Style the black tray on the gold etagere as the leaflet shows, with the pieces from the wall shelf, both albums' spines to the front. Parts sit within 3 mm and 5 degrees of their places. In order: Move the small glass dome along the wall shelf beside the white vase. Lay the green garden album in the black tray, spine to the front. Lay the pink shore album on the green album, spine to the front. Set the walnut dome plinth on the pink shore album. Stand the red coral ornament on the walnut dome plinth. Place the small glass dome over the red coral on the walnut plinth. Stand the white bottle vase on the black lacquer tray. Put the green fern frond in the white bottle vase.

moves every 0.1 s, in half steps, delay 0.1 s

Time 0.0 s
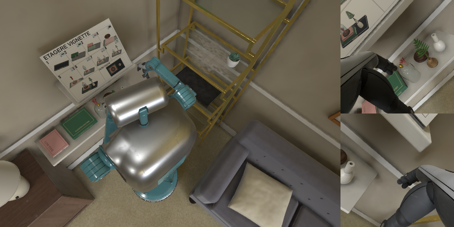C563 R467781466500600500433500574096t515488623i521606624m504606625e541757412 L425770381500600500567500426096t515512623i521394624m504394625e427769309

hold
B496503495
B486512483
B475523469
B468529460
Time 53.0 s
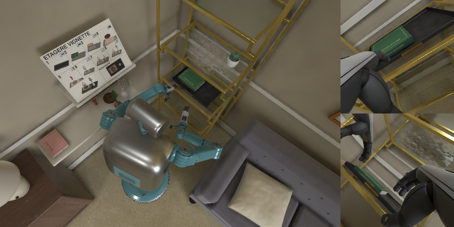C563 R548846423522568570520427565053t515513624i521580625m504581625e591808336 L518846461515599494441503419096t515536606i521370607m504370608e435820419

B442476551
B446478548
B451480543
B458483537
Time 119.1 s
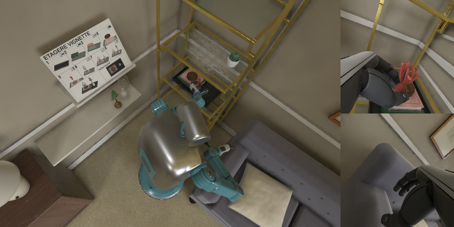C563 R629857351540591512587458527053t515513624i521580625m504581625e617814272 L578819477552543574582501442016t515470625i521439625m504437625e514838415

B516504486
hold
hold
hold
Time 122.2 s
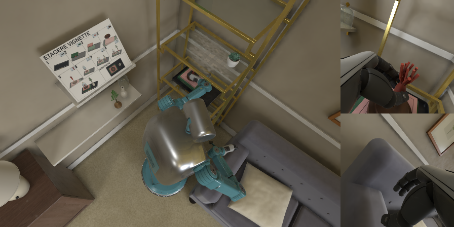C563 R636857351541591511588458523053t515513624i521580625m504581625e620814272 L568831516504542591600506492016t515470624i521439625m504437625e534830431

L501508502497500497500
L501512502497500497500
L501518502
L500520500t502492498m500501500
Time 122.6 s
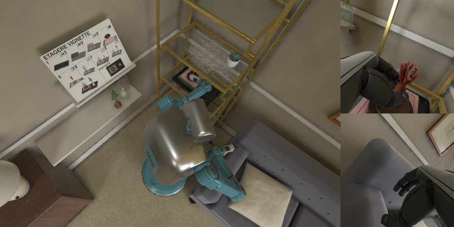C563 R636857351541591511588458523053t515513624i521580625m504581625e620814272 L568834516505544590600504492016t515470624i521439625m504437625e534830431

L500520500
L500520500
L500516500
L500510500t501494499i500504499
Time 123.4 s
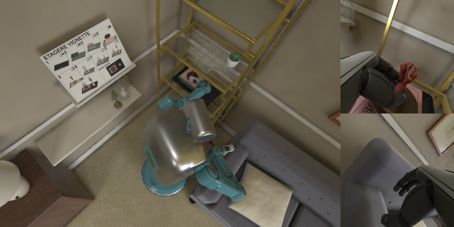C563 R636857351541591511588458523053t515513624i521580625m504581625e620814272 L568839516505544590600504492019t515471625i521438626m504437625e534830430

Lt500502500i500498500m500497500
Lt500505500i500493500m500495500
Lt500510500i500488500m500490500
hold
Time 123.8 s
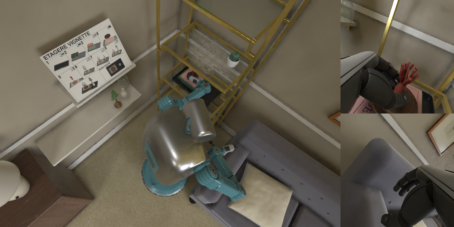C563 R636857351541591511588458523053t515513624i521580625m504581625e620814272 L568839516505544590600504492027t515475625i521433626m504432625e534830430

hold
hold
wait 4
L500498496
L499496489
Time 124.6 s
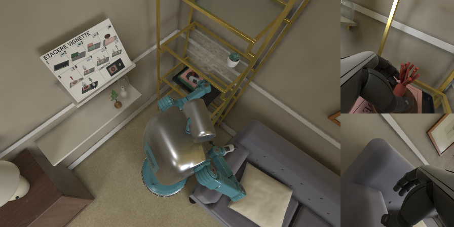C563 R636857351541591511588458523053t515513624i521580625m504581625e620814272 L568839516505544590600504492042t515482625i521425626m504424625e534830430

L500490480
L499486474
L498484466
L496482462
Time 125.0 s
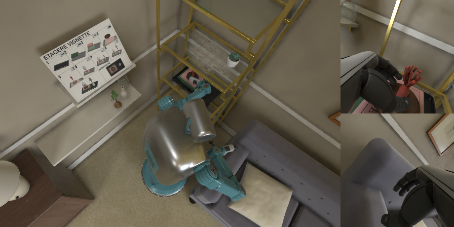C563 R636857351541591511588458523053t515513624i521580625m504581625e620814272 L568837512505544589600503492042t515482625i521425626m504424625e533831428

L498482466
L499488474
L500494487
hold
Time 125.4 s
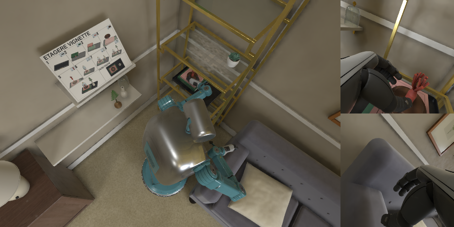C563 R636857351541591511588458523053t515513624i521580625m504581625e620814272 L568833505505544589600503492042t515482625i521425626m504424625e532833424

hold
R490500502507498506500 L505498482502508508500
R479500503516496510500 L511494462503516516500
R469502503525494515500 L516492440505524524500
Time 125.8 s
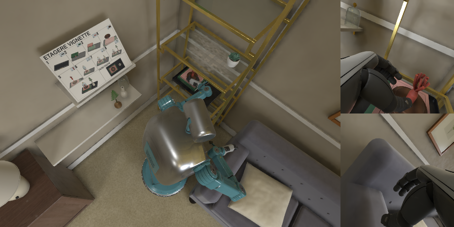C563 R635857351539591512588459522053t515513624i521580625m504581625e620814272 L568833503506544590599506490042t515482625i521425626m504424625e531834424

R460502505532492518500 L521490426505530531500e455520479
R455502507536492521500 L524490418505534535500
R455502507537492523500 L524490418506534537500
R455502507537490523500e486490460 L526490418506534537500
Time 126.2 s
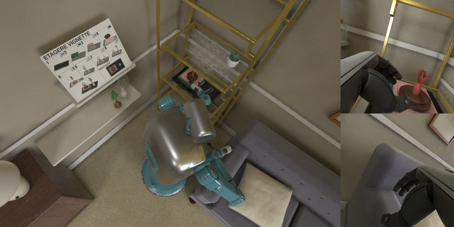C563 R626857353527590534592466519053t515513624i521580625m504581625e617814264 L573831489516543589592527470042t515482625i521425626m504424625e523838419

R455504507537490523500e485490463 L526490418506536537500
R455506507537492523500e482494466 L524488418506536537500
R455506507535492524500 L524488418506534537500
R455506507534490522500 L526490418505534535500
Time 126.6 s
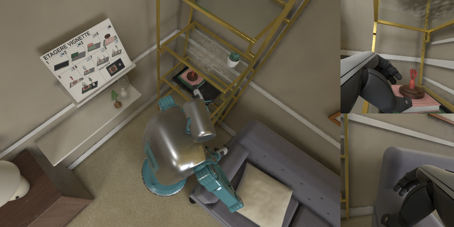C563 R616858356509581558596477517053t515513624i521580625m504581625e613813257 L579829471526546585570551451042t515482625i521425626m504424625e514840415

R457506507533490520500 L526490418505534535500
R465506505528494518500 L526488418505536535500
R474504505521496512500 L526488418505536535500
R486502504511496506500 L526490418506534537500
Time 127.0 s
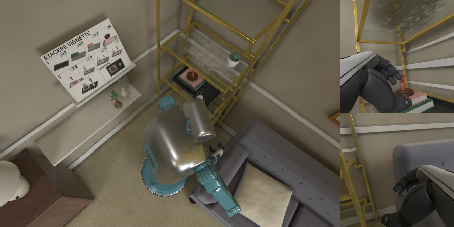C563 R607858358494565576597487519053t515513624i521580625m504581625e609813251 L584826453535551579540568439042t515482625i521425626m504424625e509841412

R496500502505498502500 L527488419508534536500
L527488419505536535500
L527488419505536535500
L527488419505534535500
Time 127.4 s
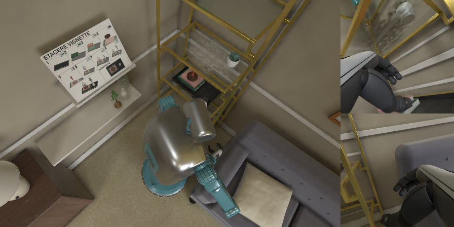C563 R605858359491560579597488519053t515513624i521580625m504581625e607814250 L590824435539557572504577436042t515482625i521425626m504424625e507841408

L526488422504534533500e516504482
L521490435504528529500e517502488
R500500500 L516494453503520521500
L509496476501512511500
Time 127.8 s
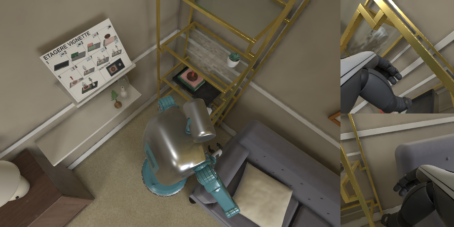C563 R605858359491561579597488519053t515513624i521580625m504581625e608814250 L595822418541565565471576442042t515482625i521425626m504424625e510842404

L503498492
L500500500
hold
hold
Rt500495501i500508500m500503500
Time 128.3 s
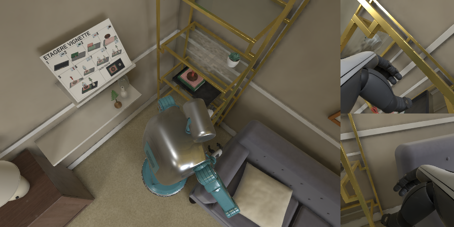C563 R605858359492561579597488519053t515513624i521580625m504581625e607814250 L596822415541566563464575444042t515482625i521425626m504424625e511842403

Rt499479500i500525496m500516499
Rt499464493i500534491m500529495
Rt501463485i500538483m500537488
Rt501471483i500526486m500532486
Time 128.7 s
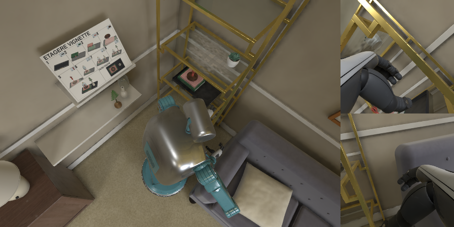C563 R605858359492561579597488519096t514485622i521610619m504603622e607814250 L596822415541566563464575444042t515482625i521425626m504424625e511842403

Rt499485488
Rt500494494i500505496m500510493
Rt501498498
Rt501499498
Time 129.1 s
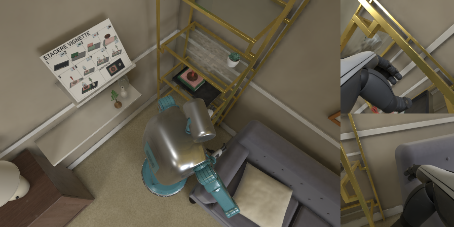C563 R605858359492561579597488519096t515464607i522630607m504629609e607814250 L596822415541566563464575444042t515482625i521425626m504424625e511842403

B499500504
Rt500500499 B497501511
B495502520
B493503528
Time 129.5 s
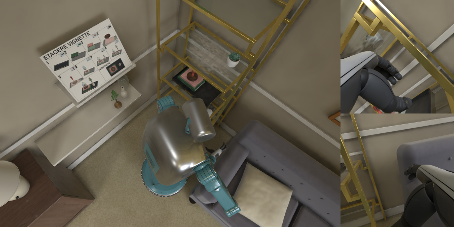C563 R603858361490561579597488522096t515464606i522630607m504630608e608814252 L594822417539566564465575443042t515482625i521425626m504424625e509842403

B492504535
B490505542
B488506549
B487506555
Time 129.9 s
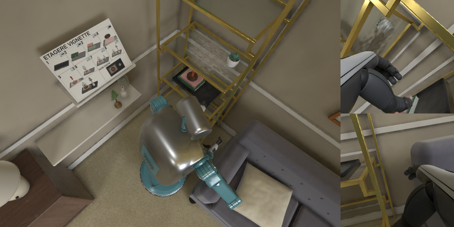C563 R595858371481561577594488533096t516464606i522630607m504630608e612814262 L579822425532566568472575440042t515482625i521425626m504424625e498842402

B486506560
B485507565
B483507570
B482507574
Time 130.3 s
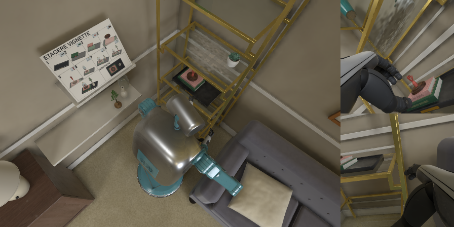C563 R579858385466561572586488550096t516464606i522630607m504630608e617814280 L553822435518566572484575435042t515482625i521425626m504424625e479842397

B481508577
B481508579
B481508580
B481508581
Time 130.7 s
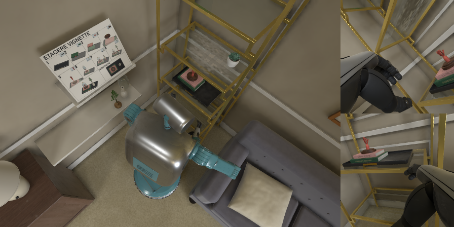C563 R556858398450561562571488569096t516464606i522630607m504630608e617814305 L518822440501566575500575434042t515482625i521425626m504424625e456842386

B481508581
B481508580
B481508578
B482508575
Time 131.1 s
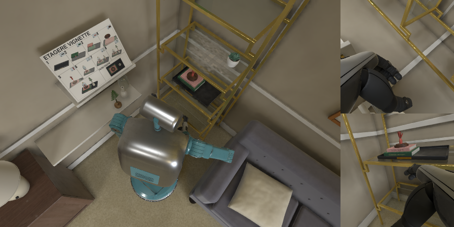C563 R529858405436561548552488585096t516464606i522630607m504630608e612814330 L482822437482566573517575436042t515482625i521425626m504424625e435842368

B483507572
B484507568
B485507564
B486506558
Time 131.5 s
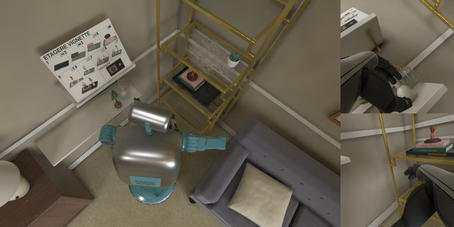C563 R505858405427561533532488594096t516464606i522630607m504630608e602814351 L452822426467566567530575441042t515482625i521425626m504424625e421842349

B487505552
B489505546
B491505539
R500500500 B493504531
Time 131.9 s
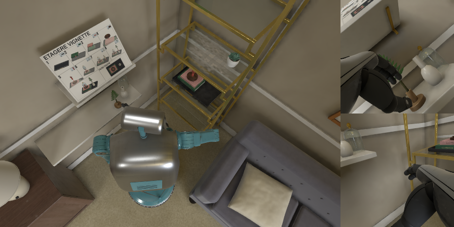C563 R488858402423561521517488598096t516464606i522630607m504630608e591814364 L433822415457566561539575446042t515482625i521425626m504424625e413842332

B495502523
B496501516
B498501508
hold
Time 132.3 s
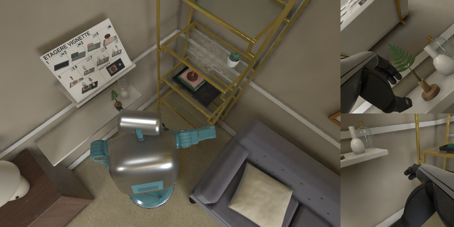C563 R482858400422561516511488599096t516464606i522630607m504630608e586814370 L425822409453566558542575449042t515482625i521425626m504424625e411842325

hold
hold
hold
R497498503t500500501i500499501m500500501
R489488518t500506506i500494506m500494506
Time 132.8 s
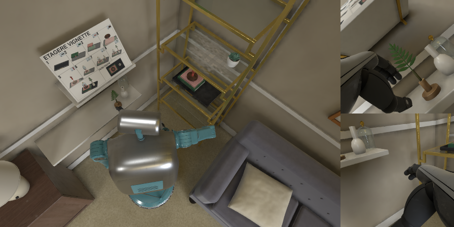C563 R482858400422561516511488599096t516464606i522630607m504630608e586814370 L425822409453566558542575449042t515482625i521425626m504424625e411842324

R477476537499500503500t500512510i500488510m500488510
R463462559498498505500t500511509i500487510m500487510
R455454574498498505500t500509506i500486509m500487509e468492554
R449448581498500505500t500506503i500494504m500495504e460488562
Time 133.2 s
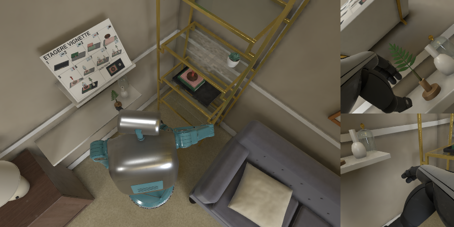C563 R477854408421559515511489599096t515473615i521620616m504620617e583814375 L425822409453566558542575449042t515482625i521425626m504424625e411842324

R449446585498500505500t500504502i500495503m500494503e458484561
R447444586501498506500t500504502i500497502e457480559
R447444586501498506500t500505503e454476558
R448446583498500505500t500504501i500493503m500495502e451474557
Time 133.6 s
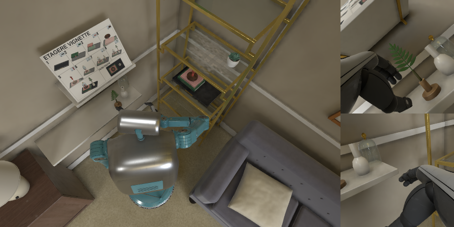C563 R466842426418556514510491599096t515480619i521611621m504612622e574810388 L425822409453566558542575449042t515482625i521425626m504424625e411842324

R448446583498500505500t500495497i500499500m500500501e450472554
R449446585498500505500t500501500m500501500e448468550
R449446585499498507500t500513504i500493502m500497500e446466546
R449448585499498507500t500528506i499483504m500491501e447464542
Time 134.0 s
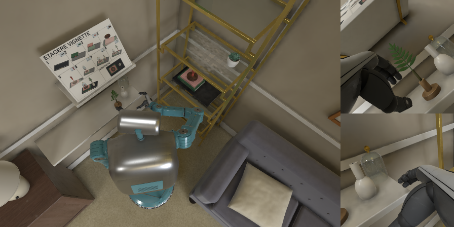C563 R454831444416553512510493599096t515481619i521608622m504610624e563804400 L425822409453566558542575449042t515482625i521425626m504424625e411842324

R451454586499500507500t501539503i499474504m500486501e444466537
R459468587499500512500t500489497i500510497m500505499e447476529
R467484587496498515500
R477500590495496518500
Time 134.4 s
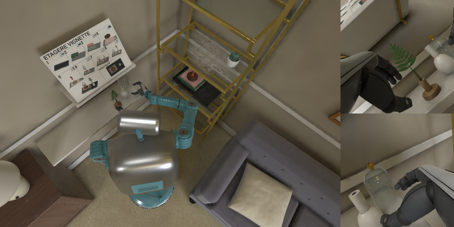C563 R444821462412547510509494599071t516510625i521591626m504601624e552797408 L425822409453566558542575449042t515482625i521425626m504424625e411842324

R482508585496498520500
R488514569497498517500
R491512552497498512500t500499500
R495506528499500507500
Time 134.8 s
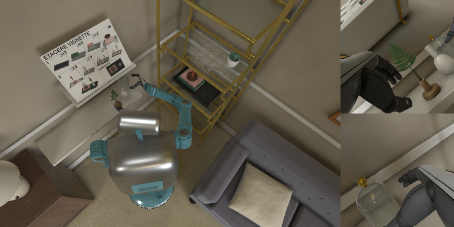C563 R439821479407535506506499600096t515484621i521610622m504610623e541796410 L425822409453566558542575449042t515482625i521425626m504424625e411842324

R500504509
hold
hold
hold
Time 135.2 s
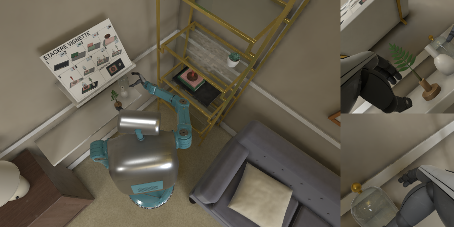C563 R439821483406532506506500600096t515484621i521610622m504611623e537796410 L425822409453566558542575449042t515482625i521425626m504424625e411842324

R500500500
R494502501
R485506500
R471510500
R464512503
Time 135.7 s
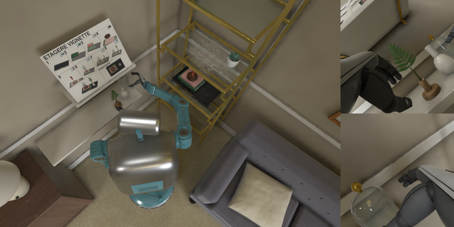C563 R437822483406532506506500600096t515484621i521610622m504611623e536797410 L425822409453566558542575449042t515482625i521425626m504424625e411842324

R457514502
R453516502
R455516503
R462514504
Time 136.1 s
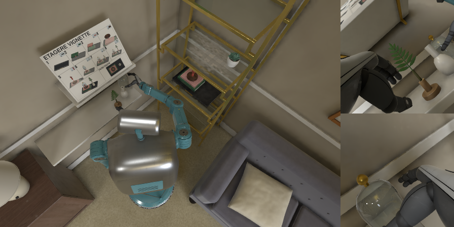C563 R428825483406532506506500600096t515484621i521610622m504611623e525798409 L425822409453566558542575449042t515482625i521425626m504424625e411842324

R472510502
R480506500
hold
R496500502
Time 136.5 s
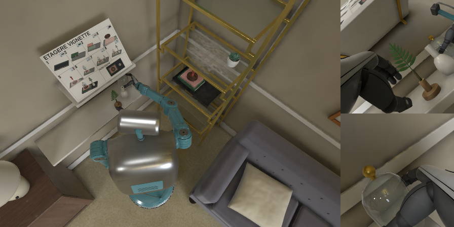C563 R422827484406532506506500600096t515484621i521610622m504611623e516797407 L425822409453566558542575449042t515482625i521425626m504424625e411842324

hold
hold
Rt500504502i500495502m500496502
hold
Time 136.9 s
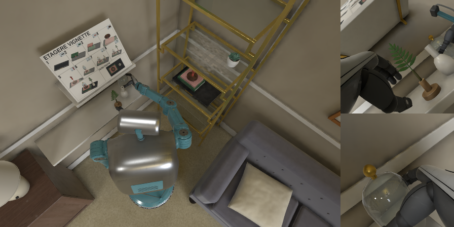C563 R422827484406532506506500600096t515484621i521610622m504610623e515797407 L425822409453566558542575449042t515482625i521425626m504424625e411842324

Rt500504502i500496502m500496502
Rt500504502i500498502m500496501
Ri500498501m500496500
Rt500503501i500497501m500495500
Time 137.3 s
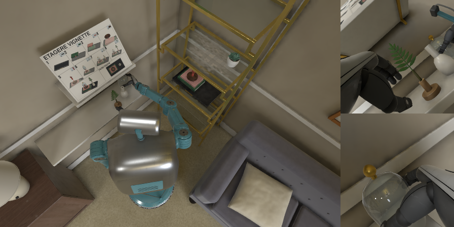C563 R422827484406532506506500600096t515489623i521606624m504605625e515797407 L425822409453566558542575449042t515482625i521425626m504424625e411842324

Rt500505501i500495501m500495500
Rt500506501i500499500m500494501
Rt500501500i500504499m500494500
R499500498m500495500
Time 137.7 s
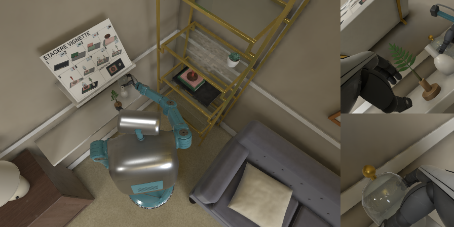C563 R422827484406532506506500600091t515492624i521599626m504598626e515797407 L425822409453566558542575449042t515482625i521425626m504424625e411842324

Rm500495500
Rm500495500
Rm500499500
Rt500508502i500497501m500499500
Rt500514502i500492502m500497500
